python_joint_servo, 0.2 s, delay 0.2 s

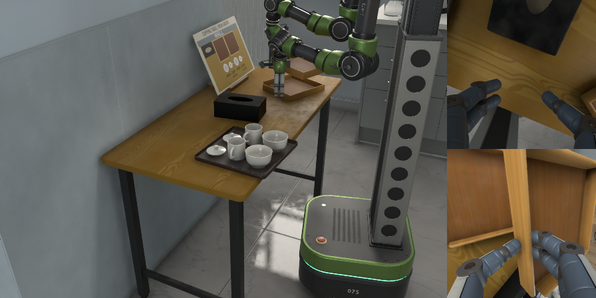R joints 22 3 106 -2 -103 -164, 394 -327 191, -44 34 -83, -65 51 56, 3, tips 0 -9 143, 12 12 147, -12 12 147. L joints -35 -5 102 30 -71 128, 379 -49 123, 0 0 -100, 12 -99 0, 54, tips 0 36 145, 12 -35 147, -12 -35 147. Torso joints 725. Base. Camera 179 1738 826, 21 -85 -48, -97 -23 -3
right.servo_j([0.377, 0.050, 1.843, -0.033, -1.790, -2.867])
right.gripper.move(0.003)
right.move_thumb(0.000, -0.009, 0.143)
right.move_index(0.012, 0.012, 0.147)
right.move_middle(-0.012, 0.012, 0.147)
left.servo_j([-0.605, -0.084, 1.785, 0.531, -1.242, 2.236])
left.gripper.move(0.054)
left.move_thumb(0.000, 0.036, 0.145)
left.move_index(0.012, -0.035, 0.147)
left.move_middle(-0.012, -0.035, 0.147)
torso.move(0.725)
base.move(0.000, 0.000, 0.000)

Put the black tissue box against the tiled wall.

right.servo_j([0.368, 0.056, 1.836, -0.035, -1.799, -2.859])
right.gripper.move(0.000)
right.move_thumb(0.000, 0.010, 0.133)
right.move_index(0.012, -0.012, 0.134)
right.move_middle(-0.012, -0.011, 0.135)
left.servo_j([-0.595, -0.084, 1.784, 0.538, -1.244, 2.226])
left.move_index(0.012, -0.035, 0.146)
left.move_middle(-0.012, -0.035, 0.146)
base.move(0.045, 0.038, -0.066)
